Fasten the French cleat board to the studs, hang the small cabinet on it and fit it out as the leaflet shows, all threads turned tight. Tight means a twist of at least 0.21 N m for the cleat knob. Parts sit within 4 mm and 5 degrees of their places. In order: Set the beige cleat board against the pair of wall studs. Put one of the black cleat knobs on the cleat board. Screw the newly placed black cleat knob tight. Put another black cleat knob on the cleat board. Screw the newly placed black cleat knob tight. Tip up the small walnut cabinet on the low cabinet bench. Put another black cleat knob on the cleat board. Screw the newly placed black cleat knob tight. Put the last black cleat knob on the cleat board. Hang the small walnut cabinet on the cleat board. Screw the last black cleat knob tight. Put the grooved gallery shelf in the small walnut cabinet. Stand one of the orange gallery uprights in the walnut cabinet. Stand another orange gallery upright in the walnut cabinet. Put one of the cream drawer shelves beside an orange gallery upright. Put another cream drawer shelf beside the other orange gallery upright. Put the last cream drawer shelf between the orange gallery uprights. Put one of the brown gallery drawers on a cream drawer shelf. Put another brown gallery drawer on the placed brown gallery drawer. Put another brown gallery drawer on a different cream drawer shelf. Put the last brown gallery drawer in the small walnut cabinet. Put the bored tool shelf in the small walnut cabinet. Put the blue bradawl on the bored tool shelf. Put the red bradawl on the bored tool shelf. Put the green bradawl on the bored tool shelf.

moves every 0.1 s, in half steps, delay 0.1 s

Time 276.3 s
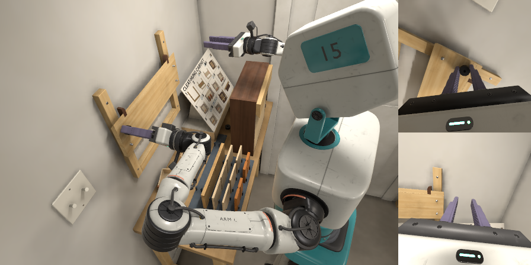C545 R489623510413506549550500587040e614651491 L416639399406500534484413454031e463619305

L500500503397500537500
L500502503400500537500
L500502503422500527500
L500502503461500514500
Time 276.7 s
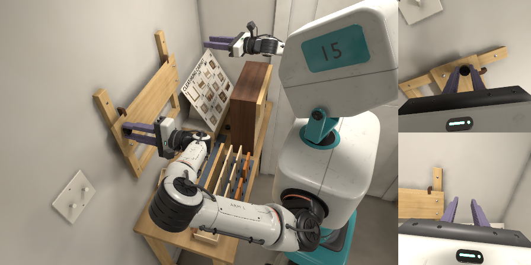C545 R489623510413506549550500587040e614650491 L416639399406500534510404526031e471606309

hold
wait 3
L500502503500500500514
L500502503500500500511
hold
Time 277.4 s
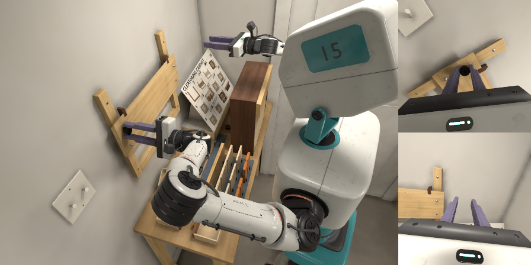C545 R489623510413506549550500587040e615650491 L416639399406500534513408536031e473603310

hold
hold
hold
L500500500524500491500
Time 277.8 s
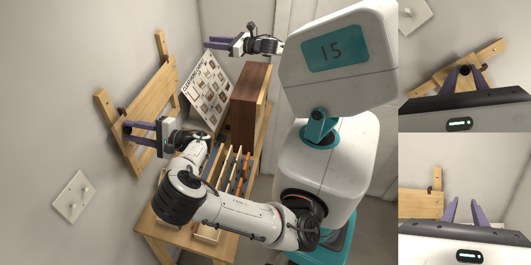C545 R489623510413506549550500587040e615650491 L416639399406500534513408536042e473603311

L500500500564500476500
L500500500593500467500
L500500500601500464500
L500500500603500462500
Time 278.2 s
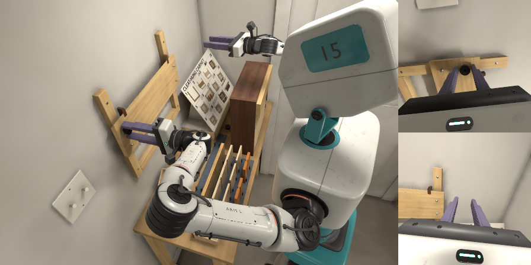C545 R489623510413506549549500587040e615650491 L416640399406500534495401486042e468610308

L500498500601500464500
L499500499601500464500e478552489
L499500499601500464500
L500500500601500464500
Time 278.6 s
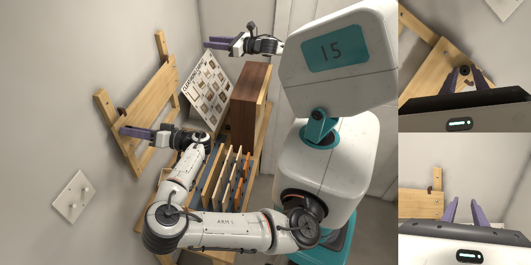C545 R489623510413506549549500587040e615650491 L416639399406500534472443423042e462622305

L500500500601500464500
L500500500601500464500
L500500500601500464500e490546499
L500500500601500464500
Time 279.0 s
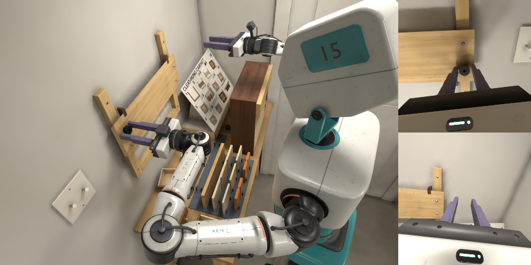C545 R489623510413506549549500587040e615650491 L416640399406500534467521408042e458635304

L501498501601500464500
L500500500601500464500
L500500500601500464500
L500500500601500464500e499550507
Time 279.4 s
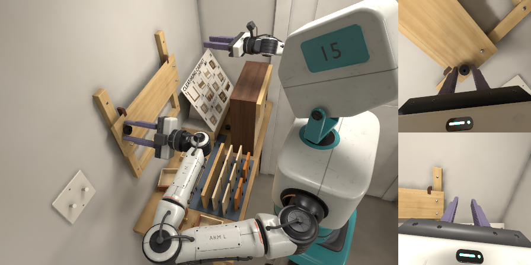C545 R489623510413506549550500587040e614650491 L416639399406500534482585451042e457646304

L500500500601500464500
L500500500601500464500
L500500500600500463500e504554514
L501500501600500463500
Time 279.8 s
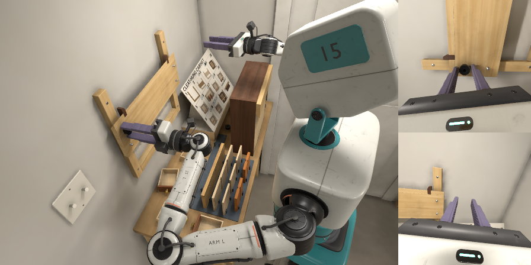C545 R489623510413506549550500587040e614651491 L416640399406500535509596525042e457658306

L500500500601500464500
L499500501601500464500e513558522
L500500500601500464500
L500500500601500464500e519558527
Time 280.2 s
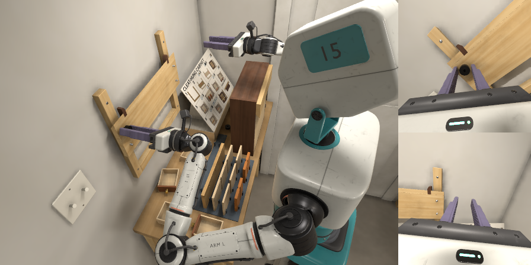C545 R489623510413506549549500587040e614650491 L416639399406500535531547583042e459671310

L500500500601500464500
L500498500601500464500
L500500500601500461500e532560539
L500500500600500463500
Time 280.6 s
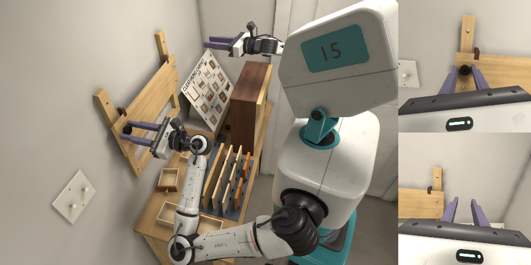C545 R489623510413506549550500587040e614650491 L416639399406500535533468589042e464684317

L500500500601498464500e541558547
L500500500601498464500
L500500500601500464500e553552555
L501500499601500464500
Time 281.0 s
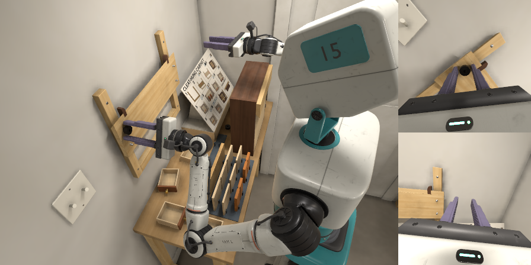C545 R489623510413506549550500587040e614650491 L416639399406500535514409539042e473697328

L501500499601500464500e563540558
L500500500601500464500
L500500500601498464500e569526564
L500500500578498473493
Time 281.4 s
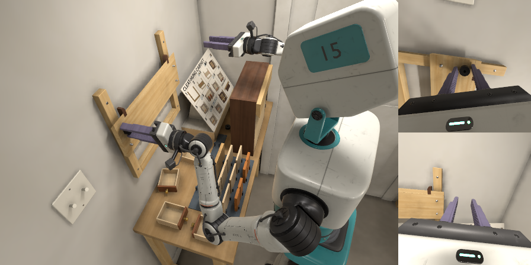C545 R489623510413506549550500587040e614650491 L416640399406500535487408464042e487706341

L500500500536500486500
L500500500
hold
hold
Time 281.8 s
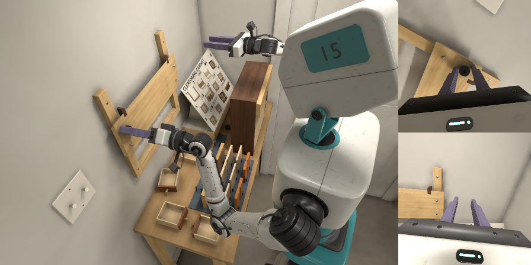C545 R489623510413506549550500587040e614650491 L416640399406500535478421442035e494708347

L500500500499500501493
L500500500
L500498500500500500493
hold
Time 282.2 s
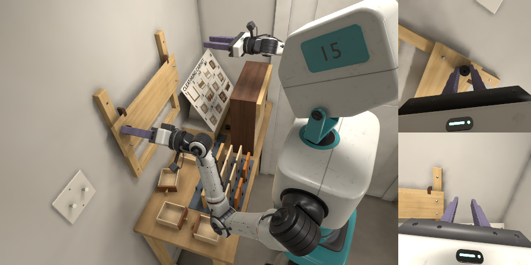C545 R489623510413506549550500587040e614650491 L416640399406500535479421443031e494708347

L500498500501500501493
L500498500478500510500
L500498500436500524500e454488459
L500498500409500534500
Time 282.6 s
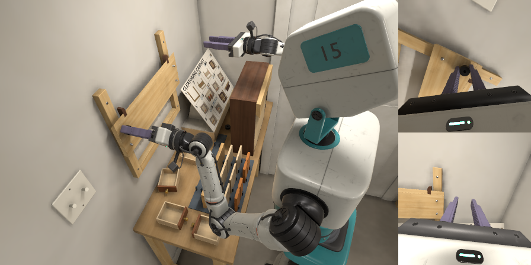C545 R489623510413506549549500587040e614650491 L416640399406500535483413453031e492708346

L500498500400500537500e431470433
L501500501399500539500
L501500501399500539500e438456434
L501500501400500537500
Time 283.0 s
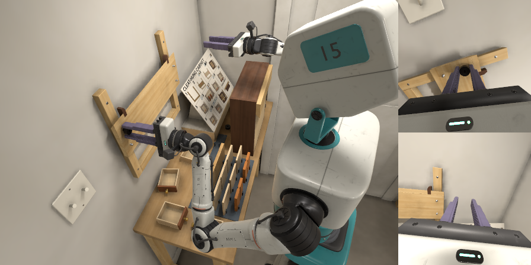C545 R489623510413506549549500587040e615650491 L416639399406500534510404526031e478701333

L501502501400500537500e448446444
L501502501399500536500
L501502501399500536500
L500504500399502536500e466438454
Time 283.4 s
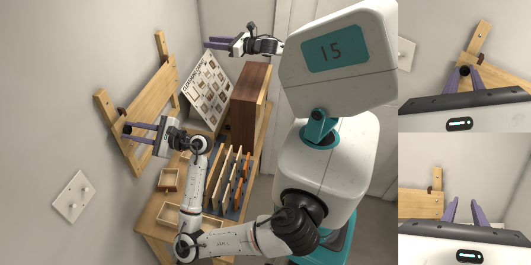C545 R489623510413506549550500587040e615651491 L416639399406499534531454583031e467690321

L500504500399500536500
L500504500399500536500
L500504500399500536500e478436467
L500504497399500536500
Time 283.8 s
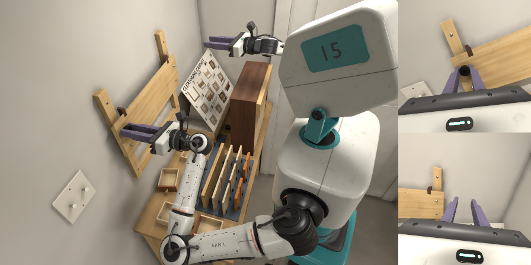C545 R489623510413506549550500587040e615650491 L416639399406499535533533589031e460676313

L500504497399498536500
L500504497399498536500e489438479
L500502497397498538500
L498502496397498538500
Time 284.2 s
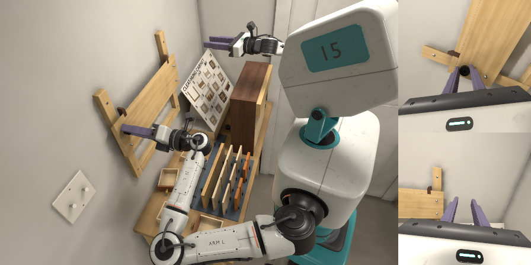C545 R489623510413506549550501587040e615650491 L416639399406500535514591538031e457662308

L498502496400498537500
Re501500499 L498500496400498537500e499444489
L498500496400500537500
L498500496399500539500
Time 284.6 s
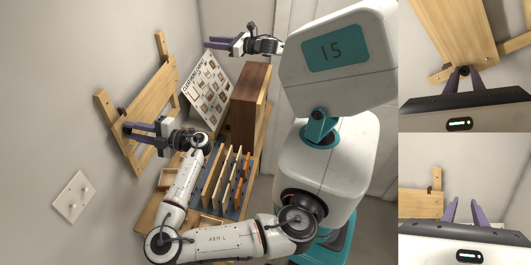C545 R489623510413506549550501587040e615650491 L416639399406500535490596473031e456650305

L498500496399500539500
L500498497399498539500e507442498
L500498497400500537500
L500498497400500537500
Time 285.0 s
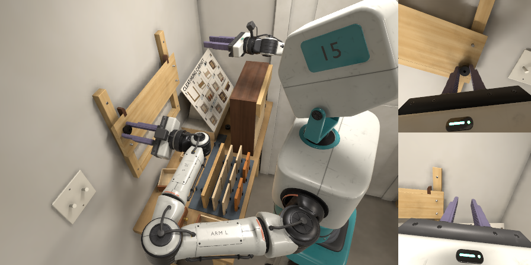C545 R489623510413506549550501587040e615650491 L416640399406500535468535412031e457639304

L500498497399500539500
L500498500399500539500e514446505
L500498500400500537500
L500498500400500537500
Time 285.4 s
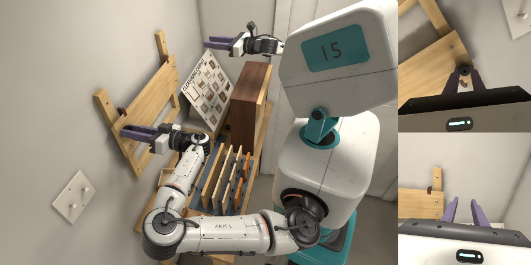C545 R489623510413506549550501587040e615650491 L416640399406500535468466412031e460628304

L500498500399500539500e525440514
L501498501399500539500
L501500501399500539500
L501500501399500539500
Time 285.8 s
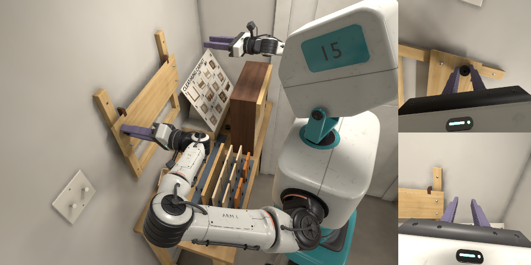C545 R489623510413506549550500587040e615650491 L416639399406500535490405472031e465615306

L501500501397500538500
L501502501421500529500
L501502501463500515500
hold
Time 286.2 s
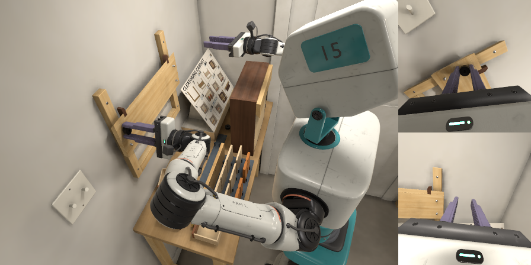C545 R489623510413506549550501587040e614650491 L416639399406500534513407534031e472604309

L501502501500500500500
hold
hold
L501502501500500500515
L501502501500500500512
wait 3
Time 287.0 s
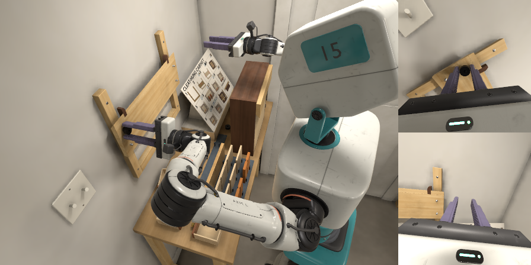C545 R489623510413506549550500587040e615650491 L416639399406500534513408536045e473603310

hold
L502500504524502491500
L500500503564500476500
L500500500591500466500
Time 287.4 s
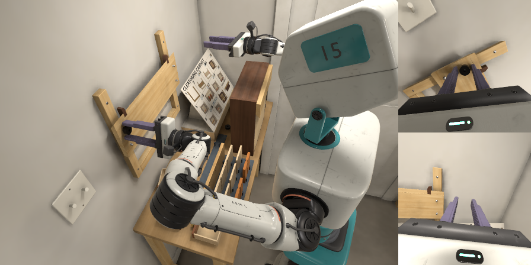C545 R489623510413506549550500587040e615650491 L416639399406500535511405529043e472605310

L499500499598500464500
L500500500598500464500
L500498500600500465500e475552489
L499498499600500465500
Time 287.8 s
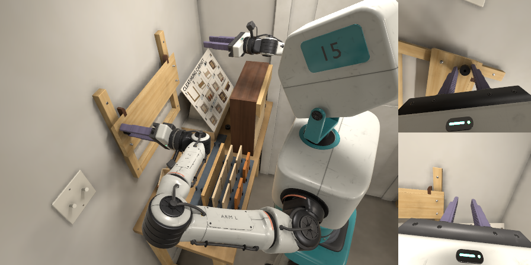C545 R489623510413506549549500587040e615650491 L416640399406500534482414452043e464617306

L500500500601500464500
L500500500600500463500
L500500500598500464500e486548495
L500500500600500465500
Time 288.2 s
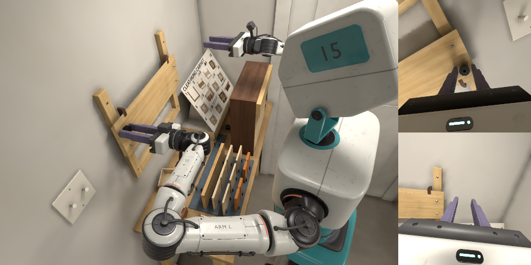C545 R489623510413506549549500587040e615650491 L416639399406500534467468411043e460628304

L500500500600500465500
L500500500598500464500
L500500500598500464500e493548505
L500500500600500465500
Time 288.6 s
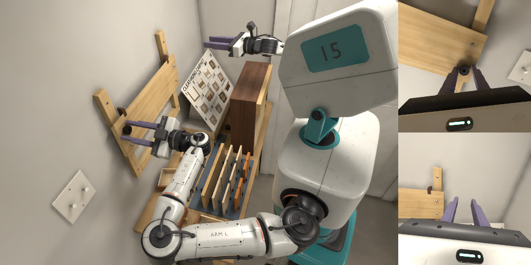C545 R489623510413506549549500587040e615650491 L416639399406500534471554421043e457640304

L500500500600500465500
L500500500600500463500e496548507
L500500500600500463500
L500500500598500464500
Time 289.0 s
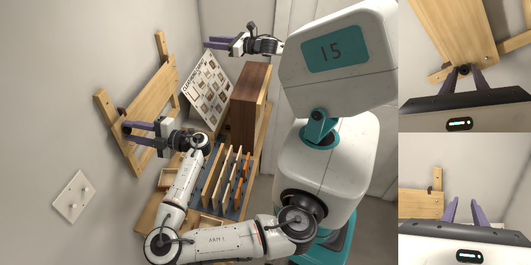C545 R489623510413506549549500587040e614651491 L416639399406500534493598482043e456651305

L499502501598500464500
L500500503598500464500e505552518
L500500500600500465500
L500498500601500464500
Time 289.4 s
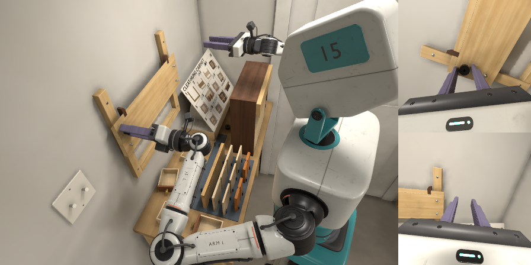C545 R489623510413506549550500587040e614650491 L416639399406500535520582553043e457663308

L500500500600500463500e513556522
L500500500598500464500
L500500500598500464500
L500500500598500464500e525560532
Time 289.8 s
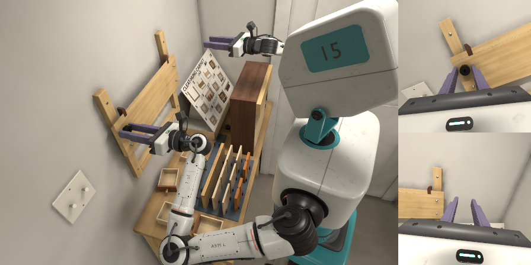C545 R489623510413506549550500587040e615650491 L416640399406500535534516592043e460676312

L500500500598500464500
L500500500598498464500e534560540
L501500499600498463500
L500500500600500465500e544556547
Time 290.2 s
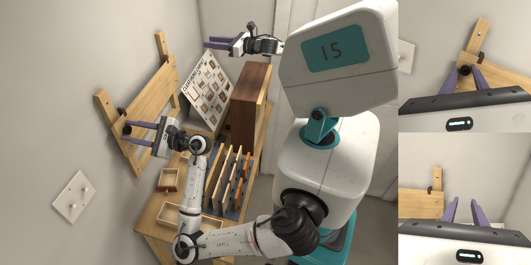C545 R489623510413506549550500587040e615650491 L416639399406500535528441576043e466689320

L500500500600500465500
L500498500598500464500e553548555
L500500500598500464500
L501500499578498473493e548530545
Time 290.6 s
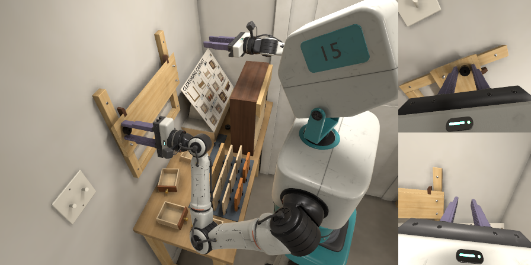C545 R489623510413506549550500587040e614650491 L416639399406500535505401512043e477701332

L501500499537498488500
hold
hold
hold
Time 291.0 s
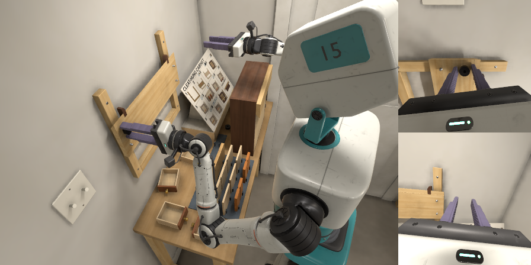C545 R489623510413506549550500587040e615650491 L416639399406499534496401486043e483705337

L499500501499500499493
hold
L500500500500500500493
hold
L500500500500500500493
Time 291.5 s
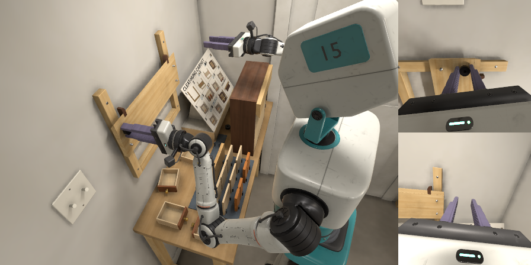C545 R489623510413506549550500587040e615650491 L416639399406500534495401487031e483704338

L500500500479500508500
L499500501439500524500
L499500501411500534500e444462445
L500500503402500536500
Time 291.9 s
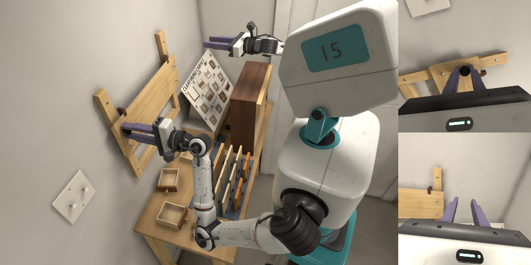C545 R489623510413506549549500587040e615650491 L416639399406500534506402516031e480702334

L500502503402500536500e447448442
L499502501402500536500
L500502500402500536500
L500504500402500536500e463442454
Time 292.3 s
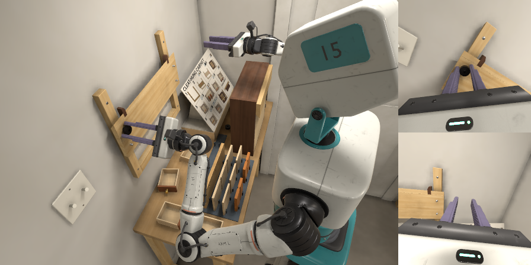C545 R489623510413506549549500587040e615650491 L416639399406499534526436572031e468691322

L500504500403500534500
L500504500403500534500
L499504499402500536500e477438466
L499504499402500536500
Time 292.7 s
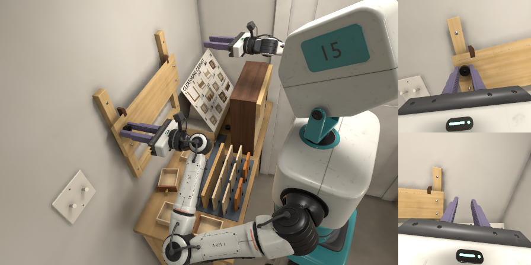C545 R489623510413506549550500587040e615650491 L416639399406499535534518592031e461679314

L499504499403500534500
L498504496403498534500e487440478
L498504496402498536500
L498504496402498536500
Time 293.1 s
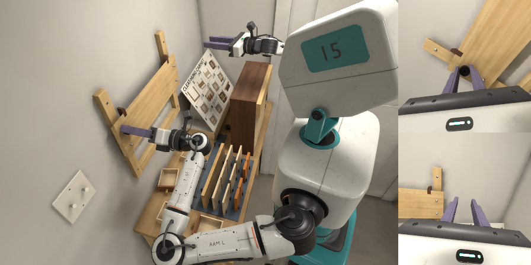C545 R489623510413506549550501587040e615650491 L416639400406499535519582553031e457665309

L498502496402498536500
L497502495402498536500e498442490
L497502495403498537500
L497500495403498537500
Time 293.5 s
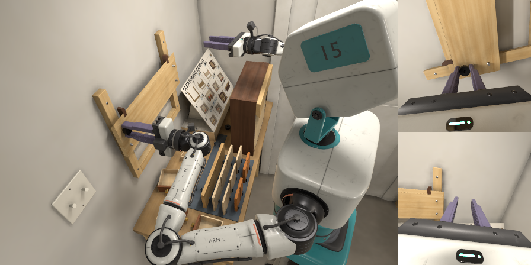C545 R489623510413506549550501587040e615650491 L416639400406500535493598482031e456654305

L497500495403498537500e504444496
L498498496403498537500
L498498496403498537500
L498498496403500537500
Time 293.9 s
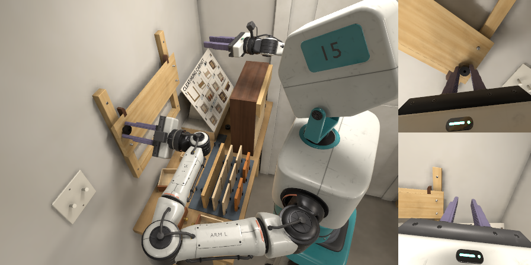C545 R489623510413506549550501587040e615650491 L416640399406500535471556422031e457642304

L498498496403500537500
L500496497402500539500e513446501
L499496499402500539500
L499496499403500537500
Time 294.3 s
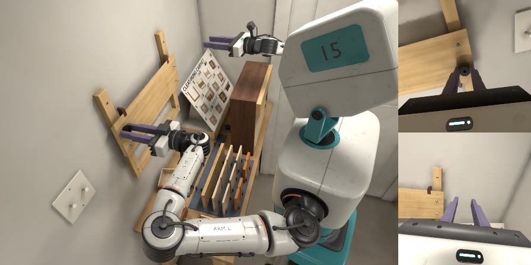C545 R489623510413506549550501587040e615650491 L416640399406500534466480408031e459631304

L500498500407500535500
L500498500411500534500e520446510
L500498500414500531500
L501498501415500529492
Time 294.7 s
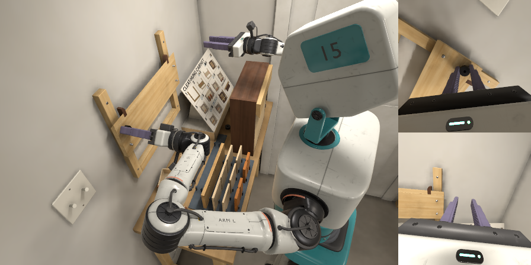C545 R489623510413506549550500587040e614650491 L415640399406499535480420443030e463621305

L501500501416500532500
L502500504416500532493
L501500501433500524500
L501502501467500511500
